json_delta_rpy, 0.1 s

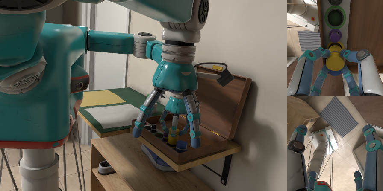R 342 -332 240, -1 -1 -100, -90 -43 1, 126, tips 0 -73 123, 72 0 123, 0 72 123, -72 0 123. L 448 -15 80, -1 3 -100, 33 94 2, 29, tips 0 22 122, 21 0 123, 0 -21 122, -21 0 122. Base. Camera 226 -760 427, 14 95 -29, 99 -12 8

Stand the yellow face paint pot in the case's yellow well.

{"left": {"position": {"x": 0.2, "y": 0.2, "z": -1.8}, "grip": 0.11, "index": {"index_x": 0.2, "index_y": 1.0, "index_z": 0.4}, "ring": {"ring_x": 0.2, "ring_y": 1.0, "ring_z": 0.0}}}
